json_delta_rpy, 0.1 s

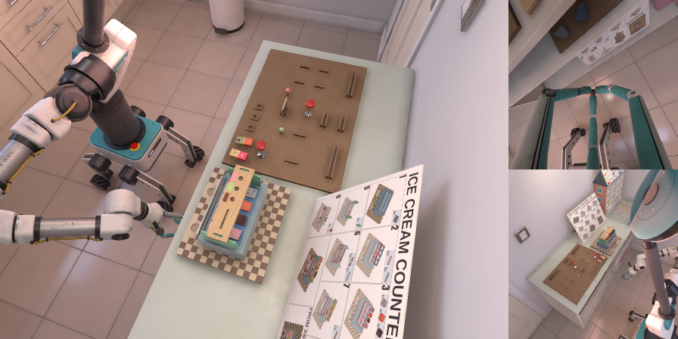R 514 -319 492, 33 23 -92, -77 -50 -40, 9, tips 0 -11 199, 9 5 199, -10 5 199. Base. Camera 949 -546 1615, -22 43 -88, 92 39 -4

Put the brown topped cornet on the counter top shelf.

{"arm": {"position": {"x": -1.2, "y": 1.5, "z": 21.7}, "rotation": {"roll": -0.9, "pitch": -0.1, "yaw": 2.3}, "grip": 0.00}}
